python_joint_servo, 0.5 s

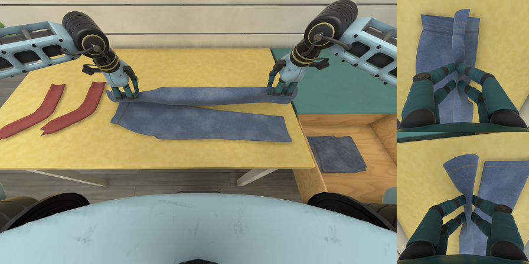R joints 93 64 -88 109 -95 86 45, 497 -273 932, 20 0 -98, -98 0 -20, 0, tips 18 1 129, 19 17 129, -19 19 130, -19 2 129. L joints 112 58 -113 110 -90 74 50, 498 245 913, 20 0 -98, 98 -1 20, 0, tips 19 -3 129, 19 -19 129, -19 -19 130, -19 -3 128. Torso joints 626. Base. Head 0 62. Camera 118 0 1307, 47 0 -88, 0 -100 0
right.servo_j([1.628, 1.113, -1.530, 1.904, -1.664, 1.504, 0.794])
right.gripper.move(0.000)
right.move_thumb(0.018, 0.001, 0.129)
right.move_index(0.019, 0.017, 0.129)
right.move_middle(-0.019, 0.019, 0.130)
right.move_ring(-0.019, 0.002, 0.129)
left.servo_j([1.951, 1.010, -1.973, 1.914, -1.570, 1.298, 0.880])
left.gripper.move(0.000)
left.move_thumb(0.019, -0.003, 0.129)
left.move_index(0.019, -0.019, 0.129)
left.move_middle(-0.019, -0.019, 0.130)
left.move_ring(-0.019, -0.003, 0.128)
torso.move(0.626)
base.move(0.000, 0.000, 0.000)
head.move(-0.001, 1.082)

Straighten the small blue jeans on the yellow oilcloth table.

right.servo_j([1.613, 1.173, -1.534, 2.003, -1.728, 1.447, 0.839])
right.move_thumb(0.019, 0.024, 0.112)
right.move_index(0.019, -0.020, 0.105)
right.move_middle(-0.019, -0.020, 0.105)
right.move_ring(-0.019, 0.036, 0.098)
left.servo_j([1.956, 1.064, -1.985, 2.002, -1.656, 1.260, 0.935])
left.move_thumb(0.019, -0.026, 0.112)
left.move_index(0.019, 0.020, 0.106)
left.move_middle(-0.019, 0.020, 0.106)
left.move_ring(-0.019, -0.036, 0.099)
